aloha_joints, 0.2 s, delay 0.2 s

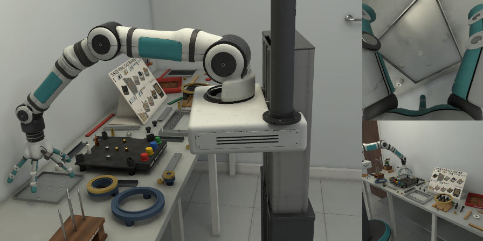R joints 11 74 56 0 49 1, 735 -130 50, 1 0 -100, 98 -20 1, 158, tips 0 -115 129, 109 -35 131, 68 94 130, -68 94 130, -108 -35 132. Torso joints 869. Base. Camera 78 1076 735, 11 -92 -37, -99 -8 -8
[0.192, 1.292, 0.982, 0.003, 0.858, 0.011, 1.00, 0.000, -0.115, 0.129, 0.109, -0.035, 0.131, 0.068, 0.094, 0.130, -0.068, 0.094, 0.130, -0.108, -0.035, 0.132, 0.869, 0.000, 0.000, 0.000]

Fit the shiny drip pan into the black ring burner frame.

[0.192, 1.351, 0.931, 0.003, 0.850, 0.010, 1.00, 0.000, -0.115, 0.128, 0.110, -0.036, 0.130, 0.068, 0.093, 0.130, -0.068, 0.094, 0.130, -0.110, -0.036, 0.130, 0.869, 0.000, 0.000, 0.000]
